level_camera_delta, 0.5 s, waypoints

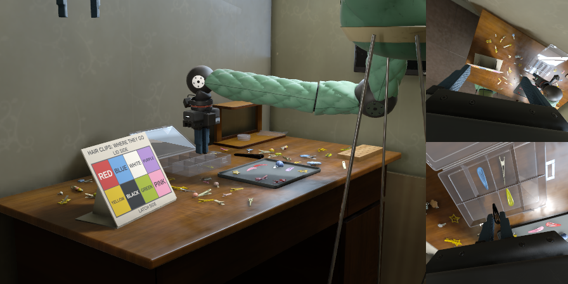R -35 381 1728, 0 100 1, 71 -1 70, 14. L -328 -20 1470, 0 100 0, 46 0 89, 110. Base. Camera 450, 0 20 98, 100 0 0

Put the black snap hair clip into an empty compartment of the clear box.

R486512503500490500497 L501499500500500500500 B500500500
